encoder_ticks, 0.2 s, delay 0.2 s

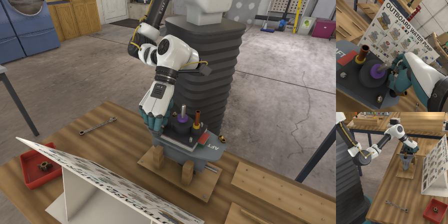R joints 1 33 106 1 -85 59, 418 -459 190, 0 0 -100, 61 -80 0, 5, tips 18 32 106, 22 61 108, 6 43 71, -10 40 63, -21 39 57. Torso joints 450. Base. Camera 781 -631 562, -70 38 -61, 47 88 1
2056,2418,3258,2063,1076,2717,5,18,32,106,22,61,108,6,43,71,-10,40,63,-21,39,57,450,0,0,2048

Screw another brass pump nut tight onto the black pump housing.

1943,2600,3300,2320,1305,2517,0,18,36,107,19,57,108,6,43,75,-10,40,66,-21,39,60,450,0,0,2048
